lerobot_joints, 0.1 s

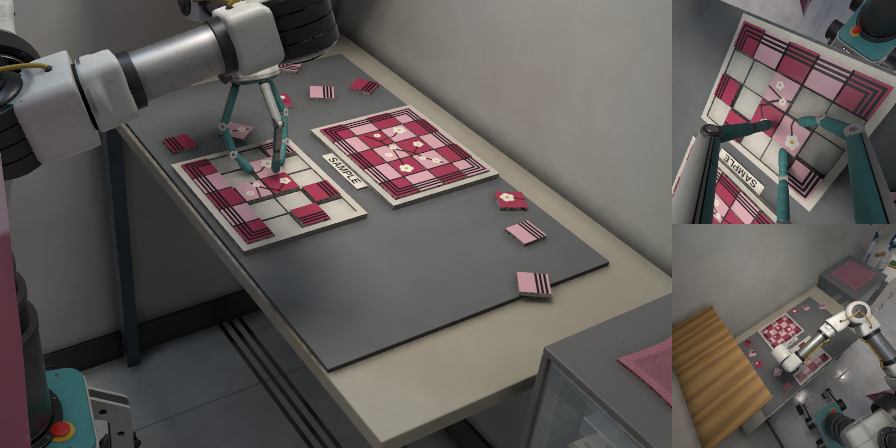R joints 116 1 -105 107 101 -94 1, 495 66 37, 7 -37 -93, -18 91 -37, 48, tips 0 -26 199, 29 14 200, -29 15 200. Torso joints 215. Base. Camera 88 -1283 922, 30 76 -58, 94 -33 6
{"j1.pos": 115.6, "j2.pos": 1.1, "j3.pos": -105.2, "j4.pos": 107.3, "j5.pos": 101.3, "j6.pos": -93.7, "j7.pos": 1.3, "grip.pos": 27, "thumb_x.pos": 0.0, "thumb_y.pos": -26.3, "thumb_z.pos": 198.7, "index_x.pos": 28.5, "index_y.pos": 14.4, "index_z.pos": 199.8, "middle_x.pos": -29.0, "middle_y.pos": 15.2, "middle_z.pos": 199.6, "t1.pos": 214.7, "forward.pos": 0.0, "left.pos": 0.0, "turn_left.pos": 0.0}

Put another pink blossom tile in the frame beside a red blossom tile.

{"j1.pos": 115.7, "j2.pos": 1.2, "j3.pos": -105.2, "j4.pos": 107.3, "j5.pos": 101.4, "j6.pos": -93.7, "j7.pos": 1.2, "grip.pos": 43, "thumb_x.pos": 0.0, "thumb_y.pos": -47.3, "thumb_z.pos": 199.7, "index_x.pos": 40.5, "index_y.pos": 23.4, "index_z.pos": 199.8, "middle_x.pos": -41.0, "middle_y.pos": 23.2, "middle_z.pos": 199.6, "t1.pos": 214.7, "forward.pos": 0.0, "left.pos": 0.2, "turn_left.pos": 0.0}
